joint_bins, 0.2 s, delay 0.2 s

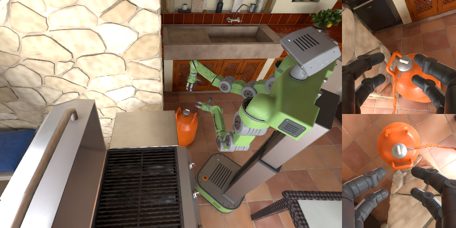R joints 2 40 23 38 135 127 33, 663 -215 889, 0 0 -100, -18 98 0, 35, tips 19 -26 147, 18 25 147, -18 26 147, -18 -25 146. L joints -50 2 10 80 136 49 -95, 520 -181 797, 75 -35 -56, -62 -67 -42, 41, tips 18 28 146, 18 -29 147, -18 -29 147, -18 28 146. Torso joints 703. Camera 75 765 1860, 41 -49 -77, -75 -66 2

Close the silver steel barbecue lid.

128 129 128 127 128 128 128 72 128 128 128 128 128 128 128 128 128 128 128 128 128 128 129 129 128 130 126 83 128 128 128 128 128 128 128 128 128 128 128 128 130
